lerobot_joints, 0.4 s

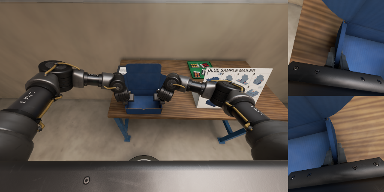R joints 62 19 -84 91 -74 -49 -28, 560 -117 61, 42 0 -91, 1 -100 0, 9. L joints 77 16 -110 94 -61 -38 -16, 558 119 61, 42 1 -91, 0 -100 0, 9. Torso joints 845. Base. Head 0 54. Camera 122 -1 711, 59 0 -81, 0 -100 0
{"right_j1.pos": 62.4, "right_j2.pos": 19.1, "right_j3.pos": -84.0, "right_j4.pos": 91.1, "right_j5.pos": -74.0, "right_j6.pos": -48.7, "right_j7.pos": -28.4, "right_grip.pos": 8, "left_j1.pos": 77.3, "left_j2.pos": 16.3, "left_j3.pos": -109.9, "left_j4.pos": 94.1, "left_j5.pos": -60.9, "left_j6.pos": -38.1, "left_j7.pos": -15.6, "left_grip.pos": 8, "t1.pos": 845.0, "forward.pos": 0.0, "left.pos": 0.0, "turn_left.pos": 0.0, "pan.pos": -0.1, "tilt.pos": 54.1}

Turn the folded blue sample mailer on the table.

{"right_j1.pos": 62.5, "right_j2.pos": 18.9, "right_j3.pos": -83.9, "right_j4.pos": 91.1, "right_j5.pos": -74.1, "right_j6.pos": -48.6, "right_j7.pos": -28.4, "right_grip.pos": 6, "left_j1.pos": 77.3, "left_j2.pos": 16.5, "left_j3.pos": -109.9, "left_j4.pos": 94.2, "left_j5.pos": -60.6, "left_j6.pos": -38.1, "left_j7.pos": -15.9, "left_grip.pos": 6, "t1.pos": 845.0, "forward.pos": 9.6, "left.pos": 0.4, "turn_left.pos": 4.5, "pan.pos": -0.2, "tilt.pos": 54.1}
